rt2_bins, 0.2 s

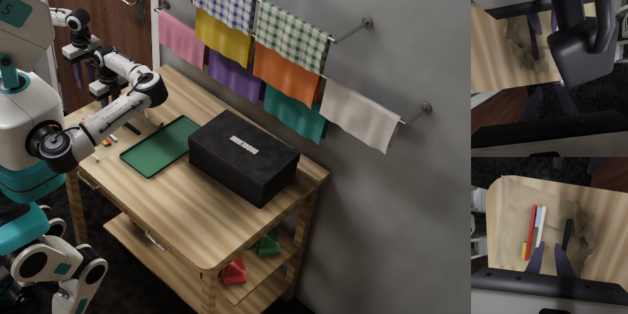R 409 24 53, 0 0 -100, 100 0 0, 27. L 425 182 108, 1 0 -100, -100 1 -1, 39. Base. Camera -542 -1353 1480, 55 46 -70, 69 -72 7

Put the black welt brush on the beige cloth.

0 149 121 128 129 127 133 193 128 128 128 128 128 128 178 128 128 128
